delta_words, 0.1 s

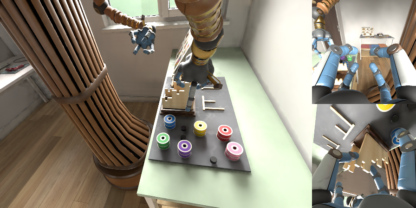R 114 405 565, -7 90 42, -97 -15 17, 46, tips 0 -33 178, 116 0 177, 1 33 179, -129 0 171. L -121 295 821, -18 0 -98, -70 -71 12, 55, tips 0 38 179, 37 0 179, 0 -37 179, -37 0 179. Base. Camera 602, -7 66 75, 99 11 0

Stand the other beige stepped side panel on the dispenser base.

R down 1 tipaway 0 close 15t500507497i500500500m498490496r499500500 L right 0 open 1t500500500i500500500m500500500r500500500 B500500500
